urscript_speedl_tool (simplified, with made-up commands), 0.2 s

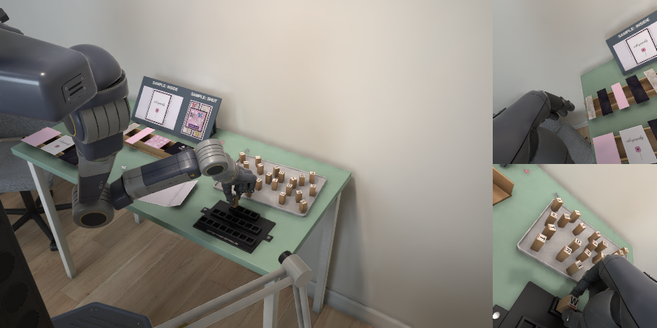R -29 754 916, 0 100 0, 55 0 83, 3, tips 15 34 124, 16 60 125, 7 45 62, -10 43 56, -22 41 51. L -679 480 1219, 0 100 0, -30 0 -95, 96, tips 15 12 123, 21 -106 124, 4 -106 125, -13 -107 122, -28 -104 102. Base. Camera 801, 0 57 82, 100 0 0

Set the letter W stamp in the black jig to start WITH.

right: speedl(in_tool([-0.001, -0.001, 0.037, 0.00, 0.00, 0.00]), a=5)
right: rq_move(255)
right: set_thumb([0.000, 0.000, 0.000])
right: set_index([0.000, 0.000, 0.000])
right: set_middle([0.000, 0.000, 0.000])
right: set_ring([0.000, 0.000, 0.000])
right: set_little([0.000, 0.000, 0.000])
left: speedl(in_tool([0.000, 0.000, 0.000, 0.00, 0.00, 0.00]), a=5)
left: rq_move(0)
left: set_thumb([0.000, 0.000, 0.000])
left: set_index([0.000, 0.000, 0.000])
left: set_middle([0.000, 0.000, 0.000])
left: set_ring([0.000, 0.000, 0.000])
left: set_little([0.000, 0.000, 0.000])
set_base([0.000, 0.000, 0.00])
